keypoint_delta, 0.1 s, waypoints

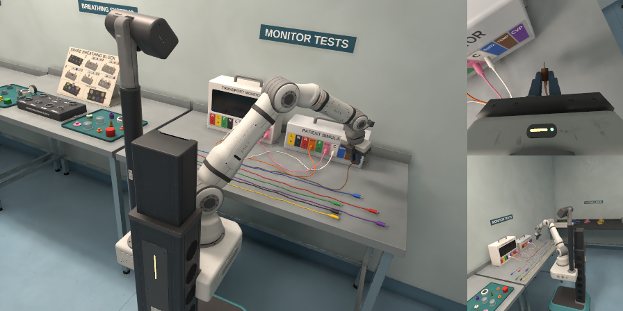R 557 646 1224, 32 91 26, 64 0 -77, 13. Base. Camera 1557, 3 47 88, 100 -7 0

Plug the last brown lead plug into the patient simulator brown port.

R499512532488500503478500529 B500500500
